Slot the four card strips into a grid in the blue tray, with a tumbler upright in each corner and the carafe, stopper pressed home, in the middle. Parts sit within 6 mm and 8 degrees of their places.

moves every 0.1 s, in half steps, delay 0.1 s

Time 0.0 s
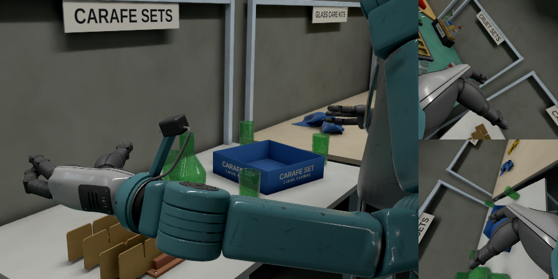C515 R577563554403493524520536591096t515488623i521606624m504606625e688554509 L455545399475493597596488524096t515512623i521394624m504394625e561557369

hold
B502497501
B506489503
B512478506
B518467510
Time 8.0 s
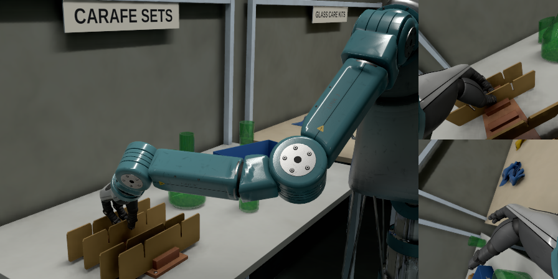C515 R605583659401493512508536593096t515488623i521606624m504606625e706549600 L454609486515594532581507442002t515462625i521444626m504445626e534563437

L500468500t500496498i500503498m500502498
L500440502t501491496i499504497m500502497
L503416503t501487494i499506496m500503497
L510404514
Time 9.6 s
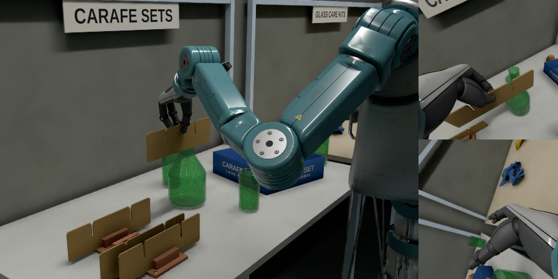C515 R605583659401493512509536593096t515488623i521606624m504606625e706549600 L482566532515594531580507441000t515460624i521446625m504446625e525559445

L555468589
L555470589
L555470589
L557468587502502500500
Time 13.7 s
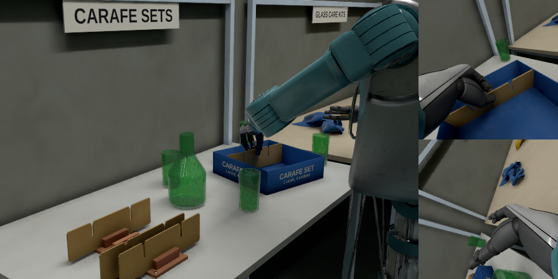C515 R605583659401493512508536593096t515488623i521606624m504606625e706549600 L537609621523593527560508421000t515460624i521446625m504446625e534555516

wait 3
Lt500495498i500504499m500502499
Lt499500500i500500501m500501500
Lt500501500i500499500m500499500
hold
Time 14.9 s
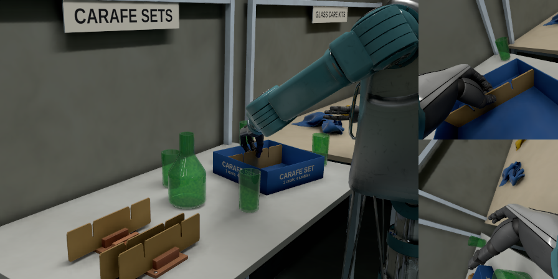C515 R605583659401493512508536593096t515488623i521606624m504606625e706549600 L537610621523593527560508421002t515461624i521444625m504445625e533554517

hold
Lm500499500
Lt500501500
hold
L500500500
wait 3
Lt500505500i500496500m500495500
hold
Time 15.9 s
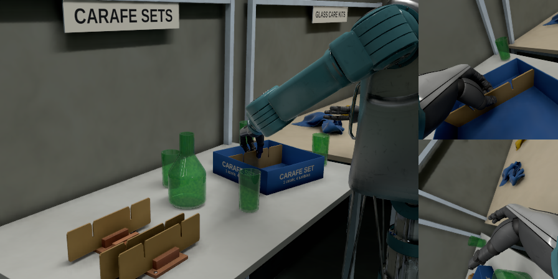C515 R605583659401493512508536593096t515488623i521606624m504606625e706549600 L537610621523593527560508421006t515464624i521443625m504443625e533554517

Li500496500
hold
hold
hold
Rt500502501i500498501m500497500 L500478500
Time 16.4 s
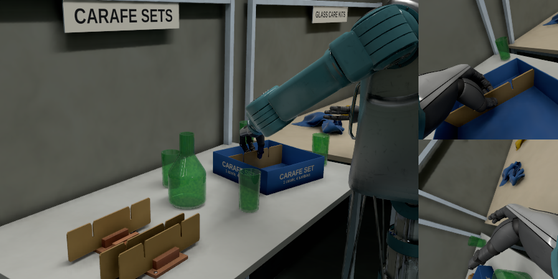C515 R605583659401493512508536593096t515488623i521606624m504606625e706549600 L537610621523593527560508421015t515468624i521438625m504438625e533554517

Rt500508501i500492501m500492500 L500450500t501496500i500502500m500501500
Rt500511501i500489501m500488500 L500422498500498500500t500499500i500501500
Rt500512500i500487500m500488500 L495404495500496500500t500497500i500502500
Rt500512500i500489500m500488500 L487398483500496498500t500501500i500500501e457462486
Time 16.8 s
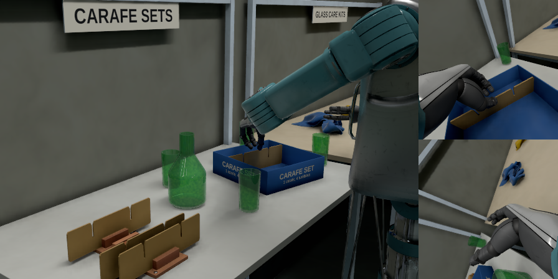C515 R605583659401493512508536593088t515495624i521598626m504599625e706549600 L537601621523593528561508421013t515466624i521439625m504438625e530552516

Rt500512500i500489500m500488500 L475402465500494498500i500500501e450462473
Rt500514500i500488500m500488500 L459422444498494500500i500499500e447472453
Rt500513500i500488500m500488500 L445442429498496500500i500500499e447480435
Rt500511500i500488500m500488500 L439464418500496500500e449488420
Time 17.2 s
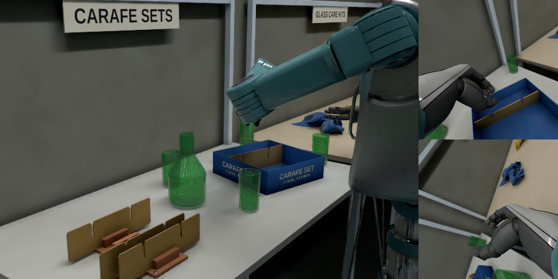C515 R605583659401493512508536593059t515509624i521584626m504584625e706549600 L532581614522593529564508424013t515467624i521439626m504439625e520545510

Rt500510500i500488500m500488500 L435478413500496498500e454492413
Rt500509500i500488500m500488500 L434488409498496499500e461492409
Rt500509500i500494500m500489500 L433486412500496500500e467488407
Rt500509500i500494500m500495500 L435486411500496500500e473484408
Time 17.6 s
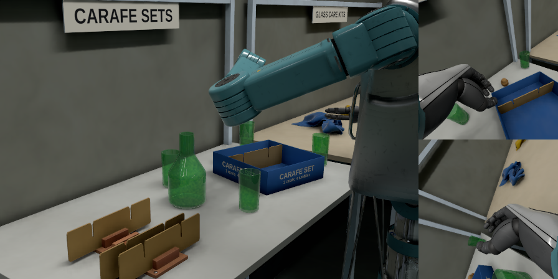C515 R605583659401493512508536593029t515524624i521567626m504568626e706549600 L517575593521593529567508426013t515467624i521439625m504439625e509542486

Rt500503500i500496500m500496500 L435486411498496499500e479480408
Rt500504500 L435486411498496499500e486476409
Rt500502499i500497499m500497499 L435486411500496500500
Rt501508498i500494498m500496499 L435488411500496500500
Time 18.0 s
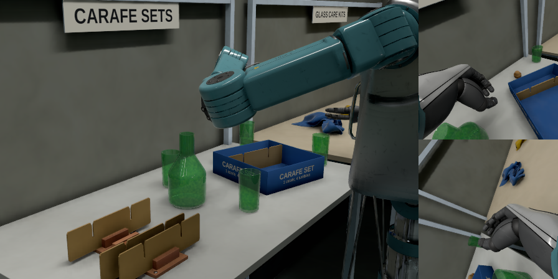C515 R605583659401493512508536593018t515529624i521563626m504563626e706549600 L503571574521593529569508428013t515467624i521439625m504439625e506538466

Rt500501500i500499500m500499500 L433486412
Ri500502501m500501501 L433486412498496499500
L435486411498496500500
L435486411500496500500
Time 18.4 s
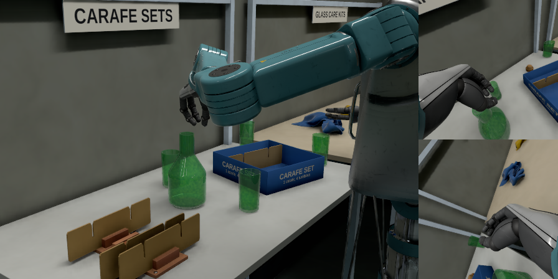C515 R605583659401493512508536593013t516532624i521561625m504561625e706549600 L491569557520593530571507430013t515467624i521439625m504439625e507533453

Rm500501500 L433486412500496500500
L433486412500494500500
L435486411
L435486411498496499500
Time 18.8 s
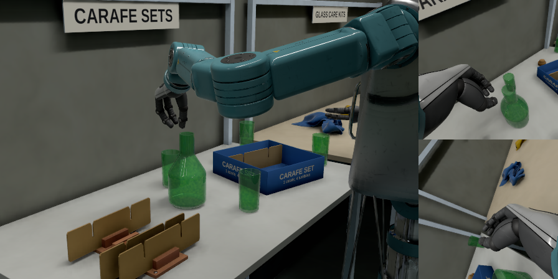C515 R605583659401493512508536593016t515531624i521562626m504562626e706549600 L477566538519593531573508432013t515467624i521439625m504439625e511527438

L435486411498496499500
L435490411500496500500
L435496411500496500500
L435510411498494500500
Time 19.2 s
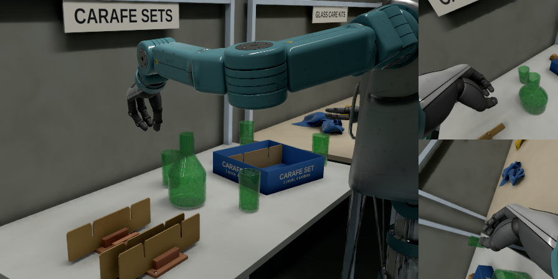C515 R605583659401493512508536593016t515531624i521562626m504563626e706549600 L461563516518593531575507435013t515467624i521439625m504439625e516521428

L438526414498494500500e507492488
L444552423500494500500e503500495
L452572438500494500500
L466592455498494500500
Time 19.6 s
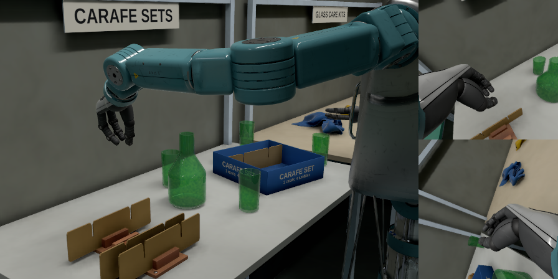C515 R605583659401493512508536593016t515531624i521562626m504563626e706549600 L449571499517593532578506438013t515467624i521439625m504439625e517522427

L478602470498494500500
L490604484
L496598493499496502500
L500576498499496502500
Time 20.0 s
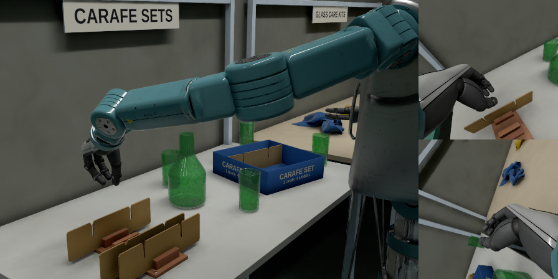C515 R605583659401493512508536593016t515531624i521562626m504563626e707549600 L445589493517593532580506440013t515467624i521439625m504439625e516528430

L500552500
L500526500500498500500
hold
hold
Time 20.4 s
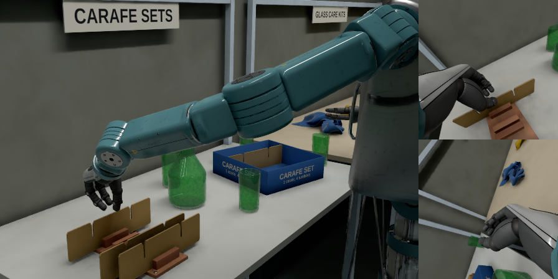C515 R605583659401493512508536593016t515531624i521562626m504563626e706549600 L445601493515594532581506442013t515467624i521439625m504439625e516534433

L499514502
L499528504
L499534502500502500500
L500532500
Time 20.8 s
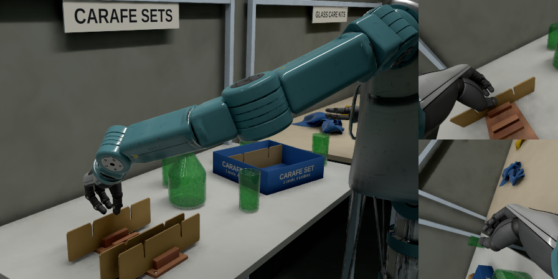C515 R605583659401493512508536593016t515531624i521562626m504563626e707549600 L444604493515594532581506442013t515467624i521439625m504439625e516536435

L500520500
hold
hold
hold
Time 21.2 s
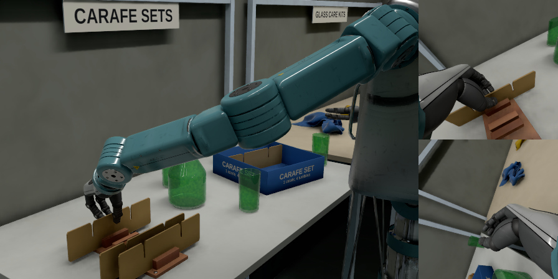C515 R605583659401493512508536593016t515531624i521562626m504563626e706549600 L444609493515594532581506441013t515467624i521439625m504439625e516539437

Lt500496500i500504500m500505500
hold
Li500504500m500505500
Lt500497500i500504500m500505500
Lt500497500i500504500m500505500
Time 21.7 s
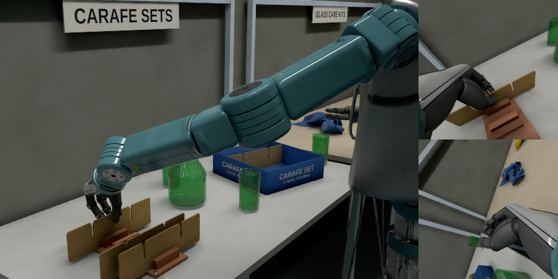C515 R605583659401493512508536593016t515531624i521562626m504563626e706549600 L444609493515594532581506441005t515464624i521443625m504444625e516539437

Lt500497500i500504500m500505500
Lt500498500i500505500m500501500
Lt500497499i500501499m501501499
Lt501492497i500503498m501502498
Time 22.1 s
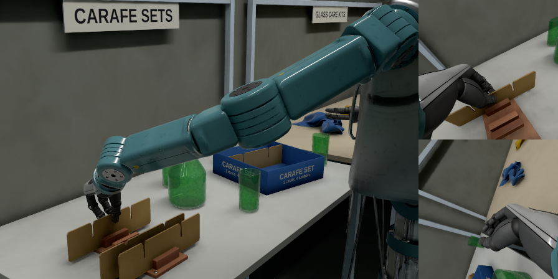C515 R605583659401493512508536593016t515531624i521562626m504563626e706549600 L444608493515594532581506441001t515463625i521447626m504447626e516539437

Lt501488496i499505497m501504498
L500488500t501490496m500504498
L500466500i499506498
L500438500t501491497m500505498
